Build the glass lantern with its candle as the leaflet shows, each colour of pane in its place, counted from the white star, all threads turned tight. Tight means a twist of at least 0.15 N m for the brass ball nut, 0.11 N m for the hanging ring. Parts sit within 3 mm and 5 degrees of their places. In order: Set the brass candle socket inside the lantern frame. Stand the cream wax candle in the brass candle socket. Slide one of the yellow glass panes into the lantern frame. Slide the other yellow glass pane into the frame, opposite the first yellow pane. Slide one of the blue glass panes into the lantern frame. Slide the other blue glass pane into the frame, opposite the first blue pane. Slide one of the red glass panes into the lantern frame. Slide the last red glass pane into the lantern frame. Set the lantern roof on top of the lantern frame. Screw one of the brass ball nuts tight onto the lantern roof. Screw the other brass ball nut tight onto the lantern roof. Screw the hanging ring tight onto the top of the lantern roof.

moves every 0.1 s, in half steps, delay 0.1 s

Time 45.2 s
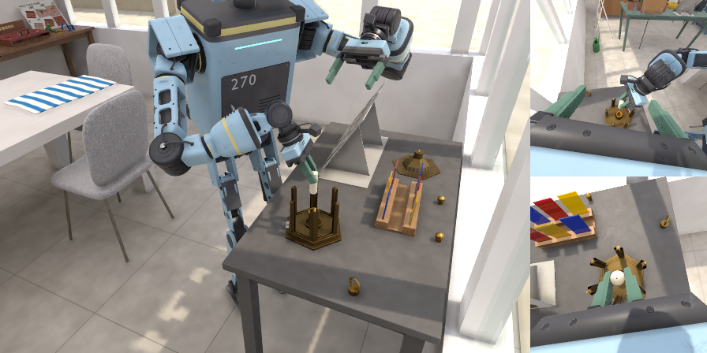C533 R530653478546587482464500407021e431627477 L548588491447557437429510569110e606602580

R500572503
R499556501
R499530499
hold
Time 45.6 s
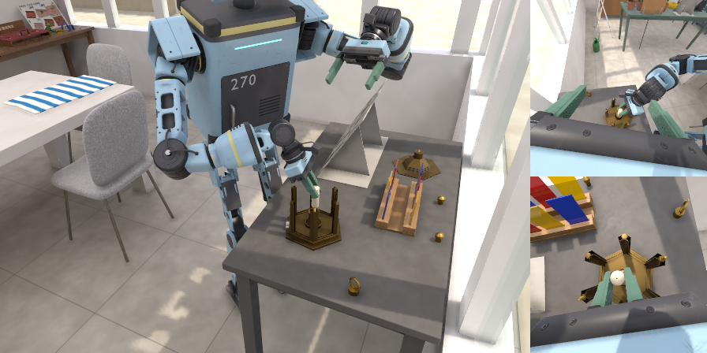C533 R531669480546587482465500406021e430633481 L548588491447557437429510569110e606602580

hold
R499500501
R499502501
R496512498
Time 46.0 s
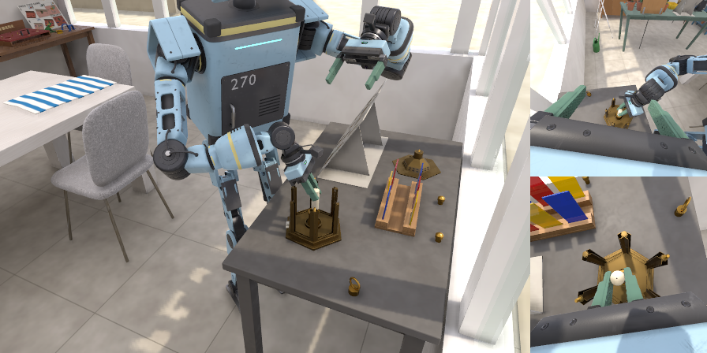C533 R531669480546587482465500406021e429633481 L548588491447557437429510569110e606602580

R493524495
R495528494
R497526497
R500526500
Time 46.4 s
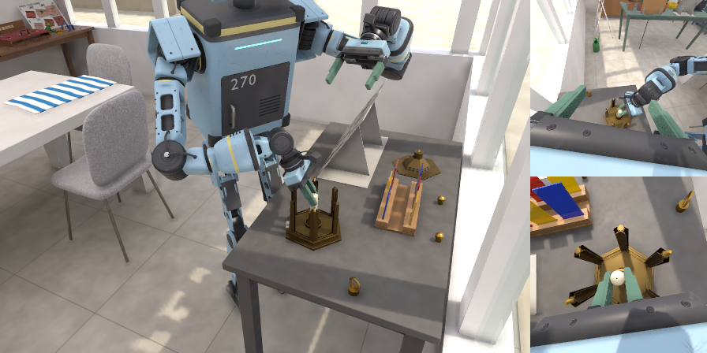C533 R530674479546587483465500406021e428635483 L548588491447557437429510569110e606602580

R500524500
R500514500
hold
hold
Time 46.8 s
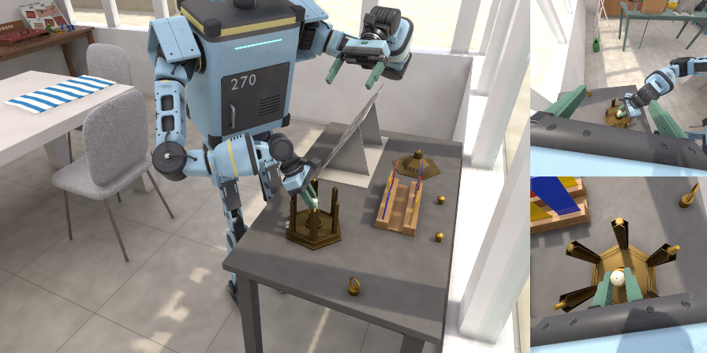C533 R530678479547587482465500406021e428636483 L548588491447557437429510569110e606602580

Le507488507
Le516466518
Le522448526
R500502500 Le520442528
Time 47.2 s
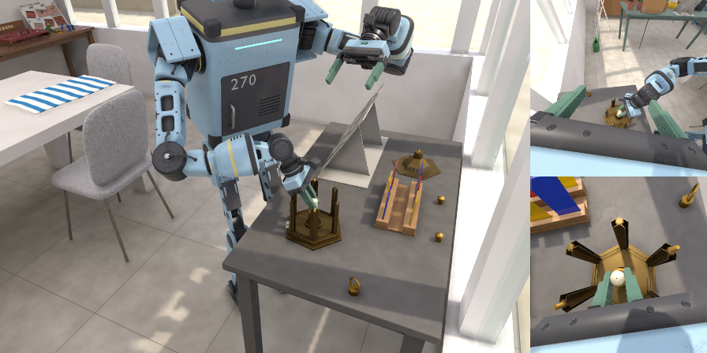C533 R530678479547587482465500406021e427636483 L548588491447557438429510570110e609596583

Le516442526
Le513446523
L501498499e512446522
Le508446520
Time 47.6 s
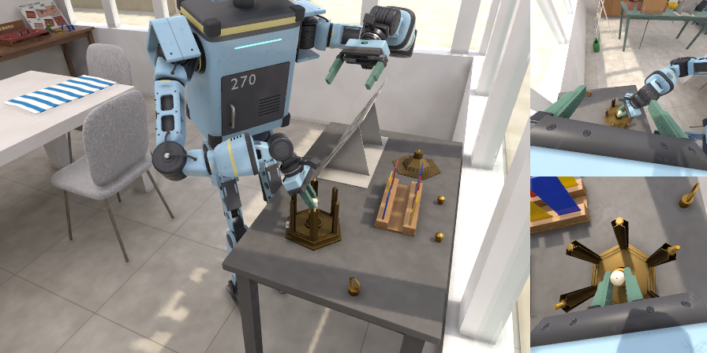C533 R530678479547587482465500406021e428636484 L548588491447557438429509570110e612584588

Le505446520
Le503448519
Le501450516
Le499450514
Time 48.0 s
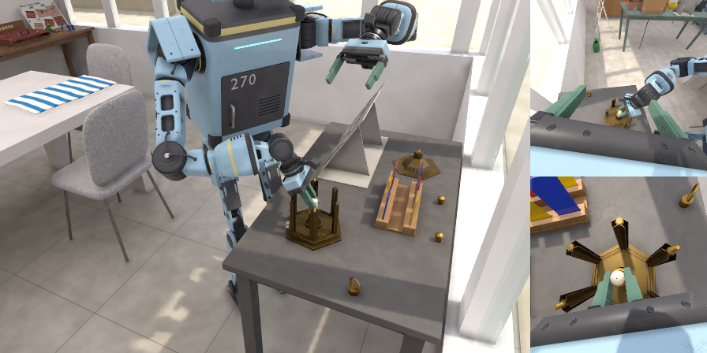C533 R530678479547587482465500406021e427636484 L548588491447557438429509570110e613572592

L500496500499500499500e497450514
Le495452513
Le492450512
Le491454508
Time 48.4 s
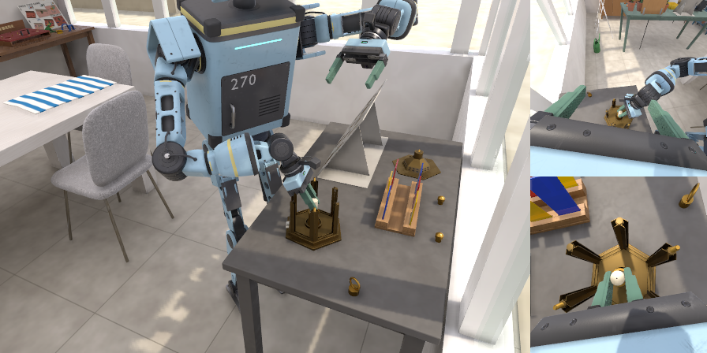C533 R530678479547587482465500406021e427636484 L548588491447557437429510569110e611562594

Le490456507
Le490456509
hold
hold
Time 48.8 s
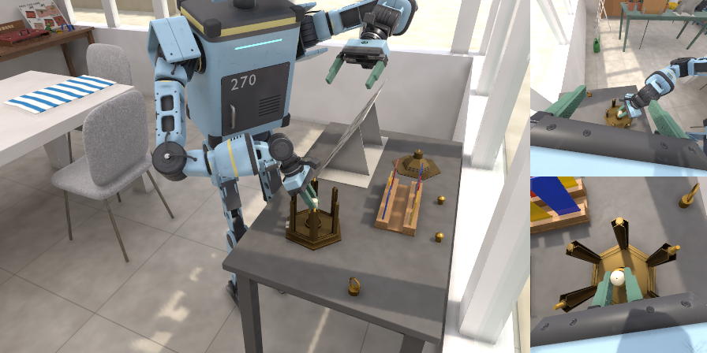C533 R530678479547587482465500406021e427636483 L548587491447557437429510569110e609554596

hold
hold
R500500500 L500500500
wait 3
R500500500500500500516
hold
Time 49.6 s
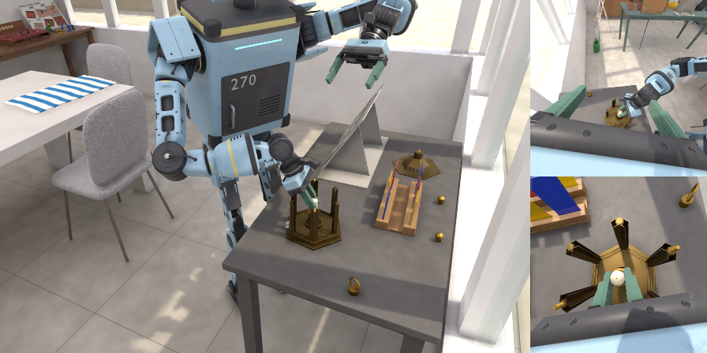C533 R530678479547587482465500406030e427636483 L548588491447557437429510570110e609554596

hold
hold
R500498500 L501502501500500500460
R500480500 L511518503503498500460
R500454500 L525542507506494497460
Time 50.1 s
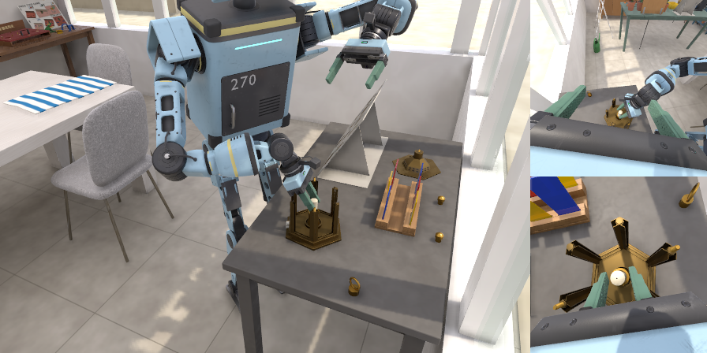C533 R530677479546587482465500406037e428636483 L548588491447557437429510569101e610554596

R496430498 L541566512507490496460
R485416498500500500513 L549582515510488496460
R462418497500500497500 L553590516513488496467
R438428495499500496500 L555590515513488493500e507514513
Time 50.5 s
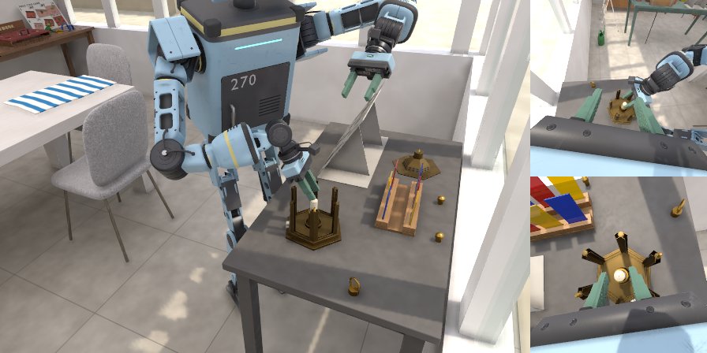C533 R528662479547586482465500406048e425630479 L557603494453562438424507565043e612559600

R420450492499500496500 L555590515513486493500e505512512
R408472492497500494500 L553588516512486495500e504516507
R403488492497500494500 L553590516513486496500
R403500494499498496500 L553590516513488496500
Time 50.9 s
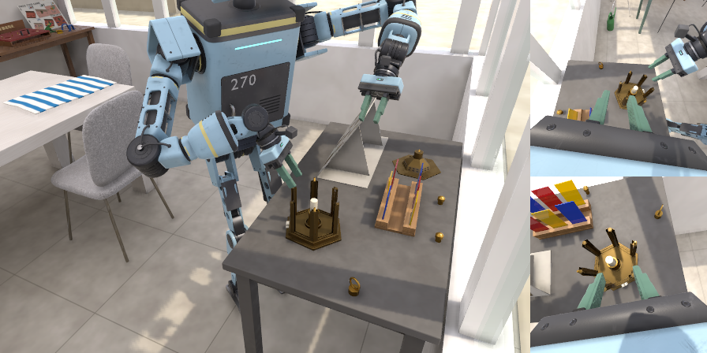C533 R510652477551584480464500407050e405625478 L568622497461570439418505558032e613563601

R407516493499498496500 L553590516513488496500
R411530492499500496500 L554590518513486496500e507538502
R427534494499500496500 L554590518513486496500
R448530496 L554588518513488496500
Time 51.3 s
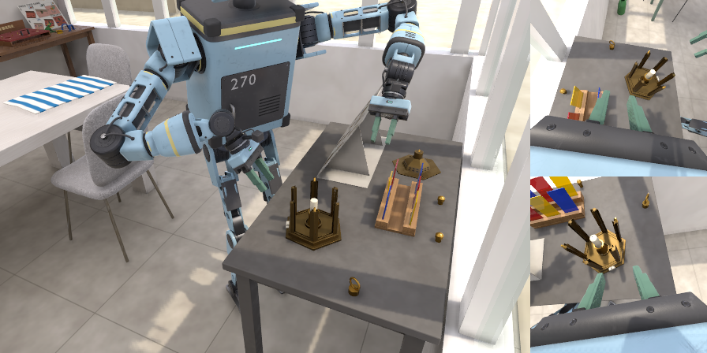C533 R492655476553582480465500406050e387620483 L578639500468575443414502551032e614568601

R473516497500500497500 L553586516513488496500e503542497
R490508498 L550586516513488496500
L543570515509488498500
L531548510506492497500
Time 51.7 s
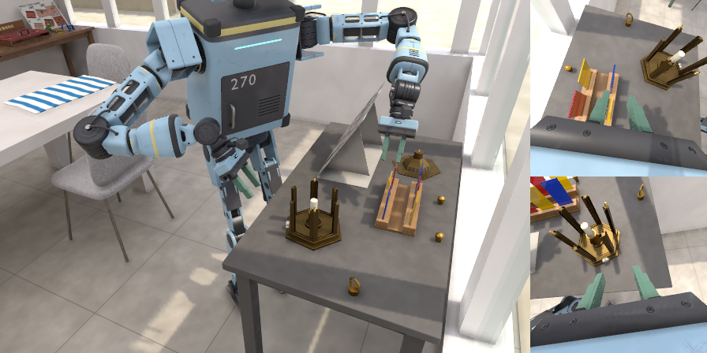C533 R485659476555581480465500406050e377616487 L589658504474581448410499543032e615577601

L518526505
hold
L500500500
hold
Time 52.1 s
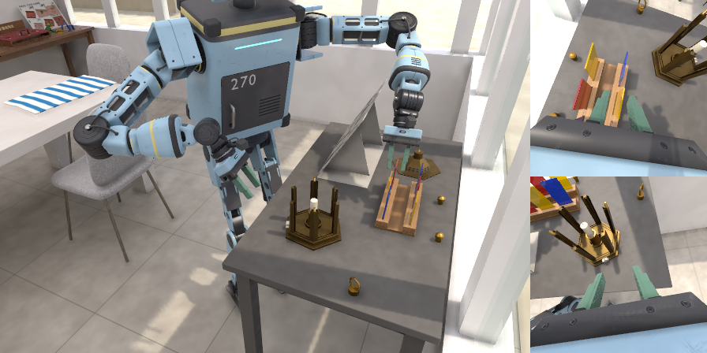C533 R485659476555581480465500406050e378616487 L594664506477583449408499540032e614580600

L500502500
L493512498
L486526497501502501500
L487538498
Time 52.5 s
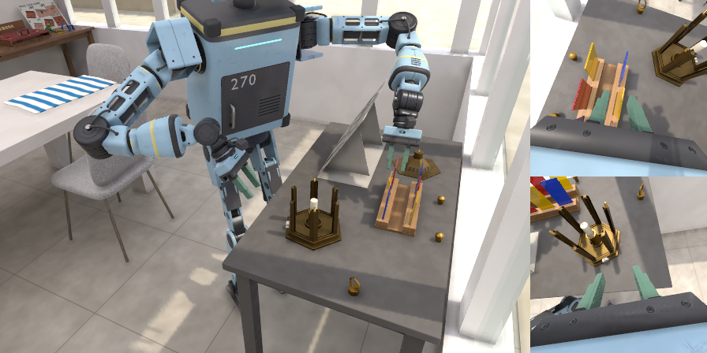C533 R485659476555581480465500406050e378616487 L593666505477583449408499540032e614581598

L494544500
L500542500
L500534500
L500520500
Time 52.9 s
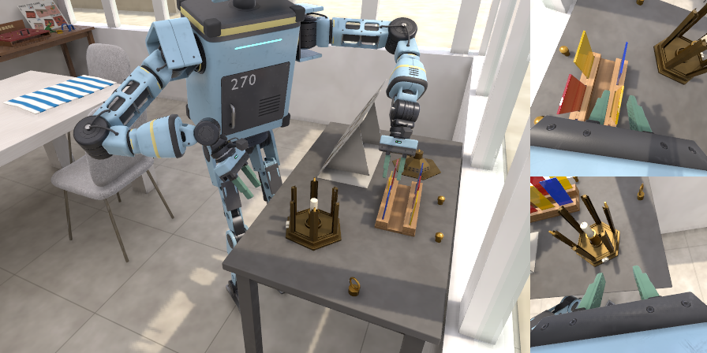C533 R485659476555581480465500406050e378616487 L591675505476583450409498541032e614585596

L500508500
hold
L500500500500500500468
hold
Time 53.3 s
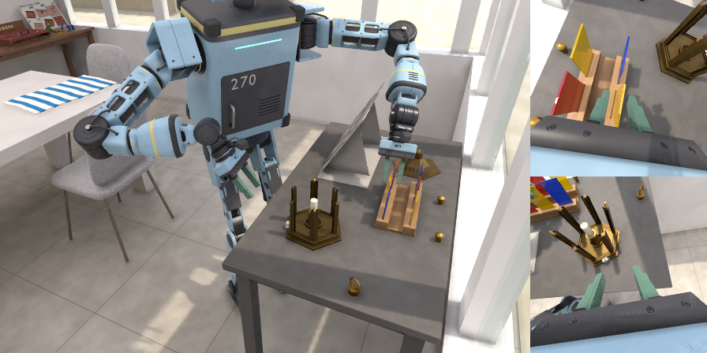C533 R485659476555581480465500406050e378616487 L591677505476583450409499541032e614586595

hold
hold
hold
hold
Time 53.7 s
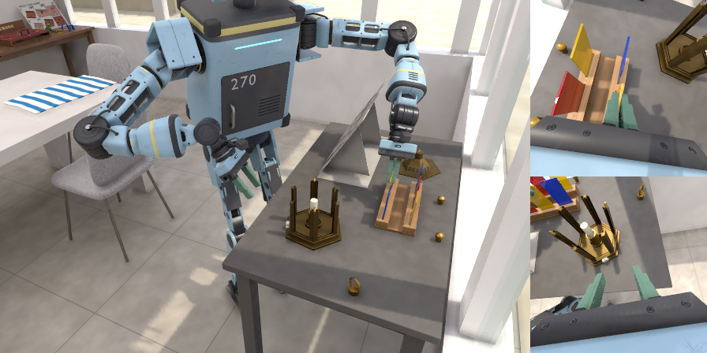C533 R485659476555581480465500406050e378616487 L591677505476583450409499541004e614586595

L500474500
L497448500
L489428500500496500500
L476422500500494500500e503466521
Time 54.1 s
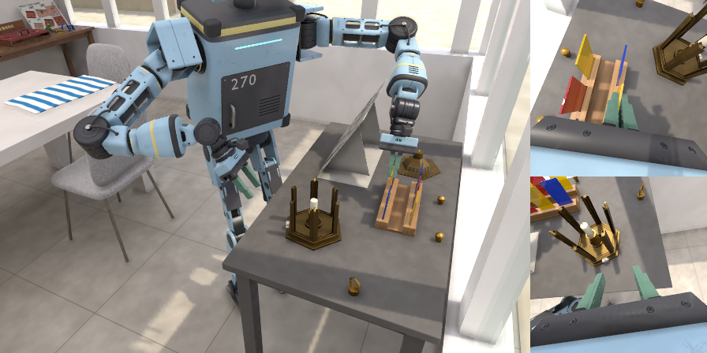C533 R485659476555581480465500406050e378616487 L590667505477583449408499540004e614581598

L463416498500492500500
L453412497500490500500
L448414496500488500500
L441418495501488501500
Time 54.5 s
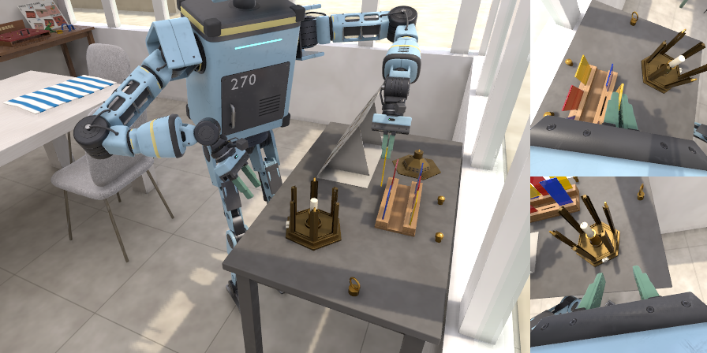C533 R485659476555581480465500406050e378616487 L581649505481583448406499533004e614573601

L428434490501488501500
L417454484500488500500e489468456
R500500500 L412476469500488500500e482476427
L413492452500488500500e476490408
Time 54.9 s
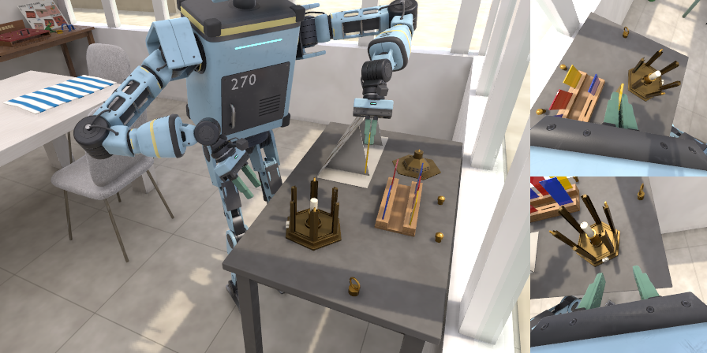C533 R485659476555581480465500406050e378616486 L565638501486583447403499524004e612567592

L422500436500488500500e466500398
L432500424500488500500e458500398
L441500418500488500500e450502402
L448502420500488500500e450506413
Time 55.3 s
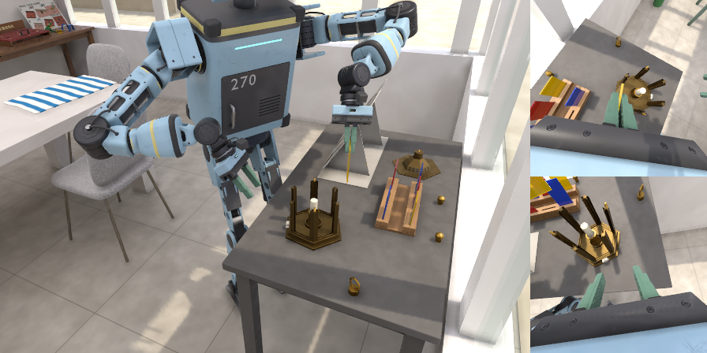C533 R485659476555581480465500406050e378616487 L550639486491584446401500516004e603567570

L463510439499492501500e460510436
L479520462499494501500
L492516486
L499502496
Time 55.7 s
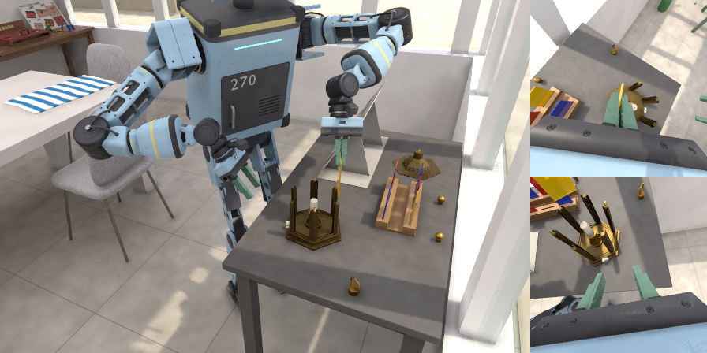C533 R485659476555581480465500406050e378616486 L544642477493584446401499511004e597569560

hold
L500500500
L500502500
L500506500
L499508501
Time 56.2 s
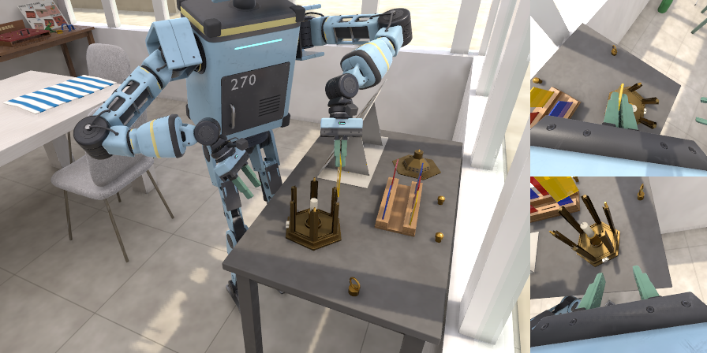C533 R485659476555581480465500406050e378616487 L544642476493584445401499511004e597569560

L497510500500502500500
L497512500
L499512501
L500512500
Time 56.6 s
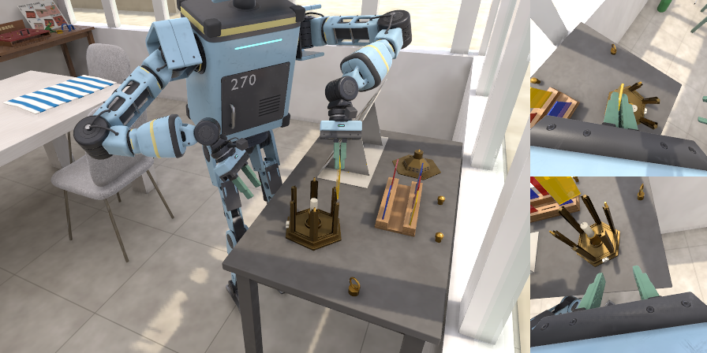C533 R485659476555581480465500406050e378616487 L544644477493584446401499512004e597571560

L500512500
L500512500
L500510500
L501510501
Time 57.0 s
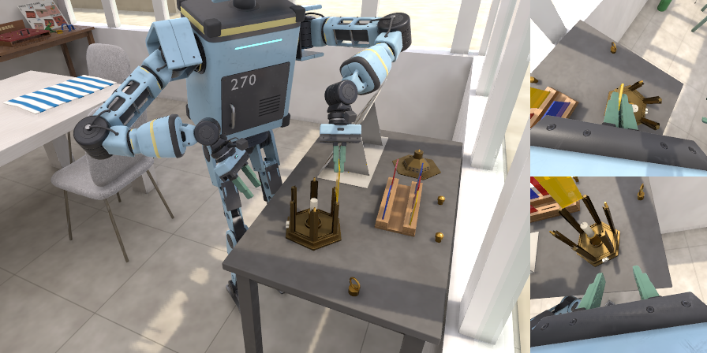C533 R485659476555581480465500406050e378616487 L544646477493584445401499512004e597573559

L501508501
hold
hold
hold
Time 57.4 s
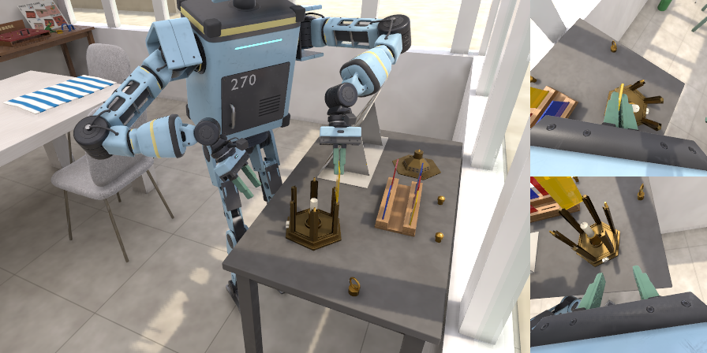C533 R485659476555581480465500406050e378616487 L544648477493583445401499512004e597573559

L500522500
L500544500
L500560500e495536491
L500562500499500499500e493536490
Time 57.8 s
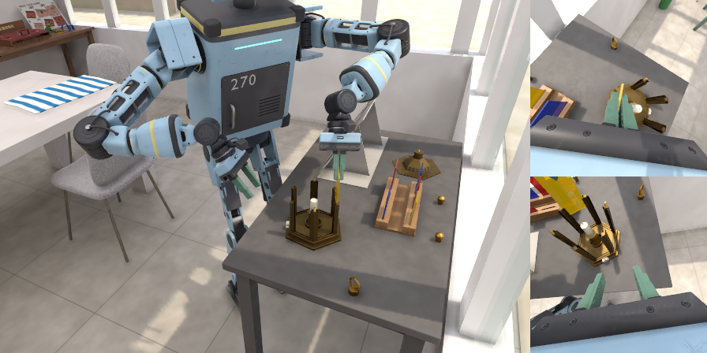C533 R485659476555581480465500406050e378616487 L544654477493584445401499511004e597577559

L500566500e492542491
L499566501e492546494
L500552500e494538497
L500544500e494530497
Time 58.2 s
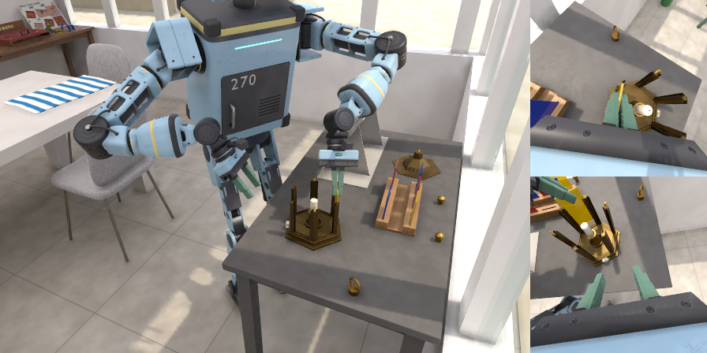C533 R485659476555581480465500406050e378616487 L544669477493583445401500511004e594587557

L500530500
L500518500
L500510500
hold
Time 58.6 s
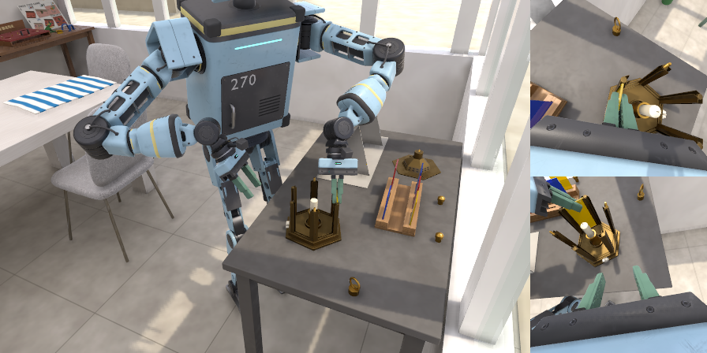C533 R485659476555581480465500406050e378616487 L544674477493583445401500511004e594591557

hold
L500502500500500500514
hold
hold
L500500500
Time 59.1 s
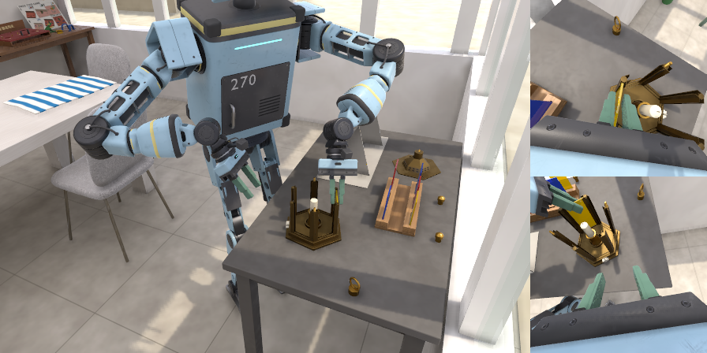C533 R485659476555581480465500406050e378616487 L544674477494583445401500511018e594591556

L500494500
L500470500
L504442499500500500515
L531428499500504500500e520438519
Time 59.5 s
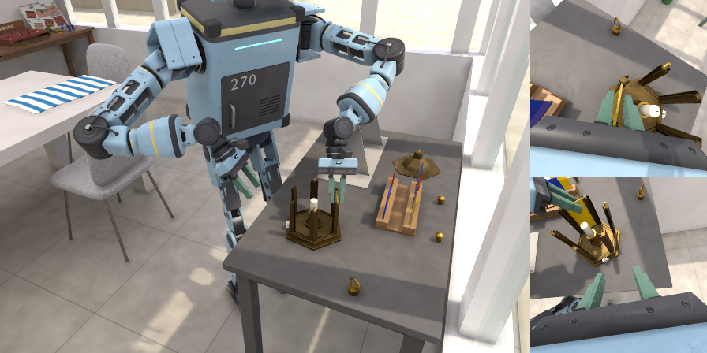C533 R485659476555581480465500406050e378616486 L544670477493583445401500511018e595587557

L561430501500510500500e528430534
L586444502500514500500
L599464504500516500500
L606480503500516500500
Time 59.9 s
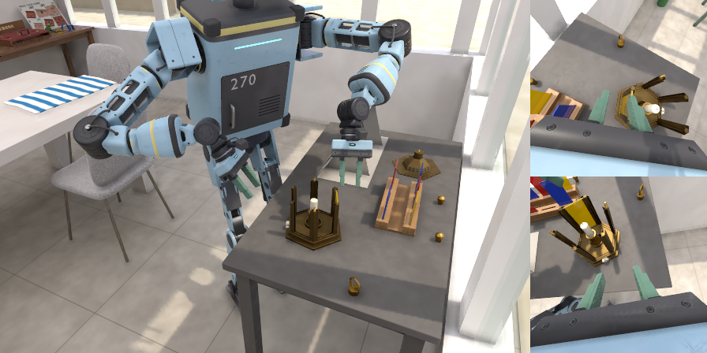C533 R485659476555581480465500406050e378616487 L558657477489583446402500519033e602575566

L608492502501516501500
L609502500500516500500
L607514505500516500500
L602530504500516500500
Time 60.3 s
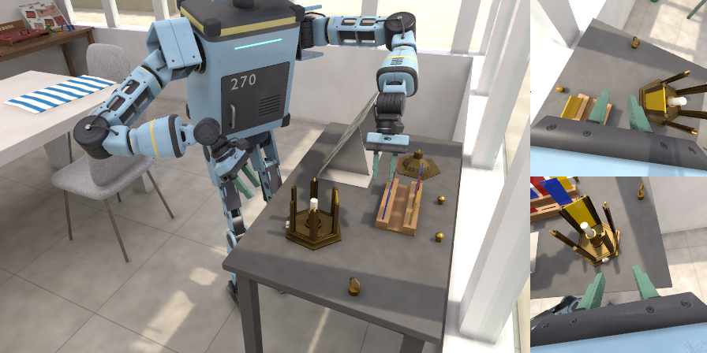C533 R485659476555581480465500406050e378616487 L581656477483583447405499530033e607578575

L593544504500516500500
L575546502501514499500
L552534501501510499500
L527518500
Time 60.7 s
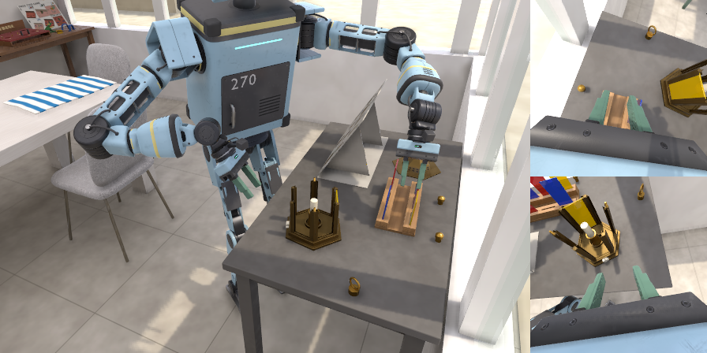C533 R485659476555581480465500406050e378616487 L599664477477583450408499540033e607590576

L508506500499502499500
hold
hold
L501518501
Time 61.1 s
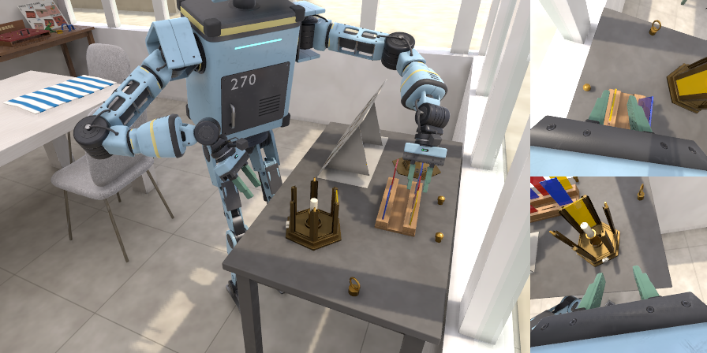C533 R485659476555581480465500406050e378616487 L601665477476583450409499541033e607591576

L503534503
L501542501
L503538500
L501534501
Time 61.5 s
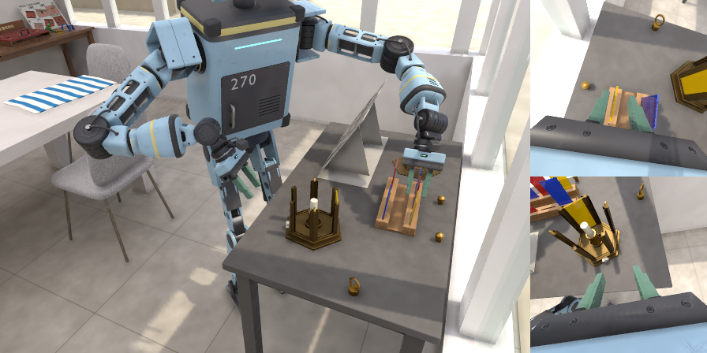C533 R485659476555581480465500406050e378616487 L601672478476583450409499541033e605596575

L500528500
L499514499
L500506500
hold
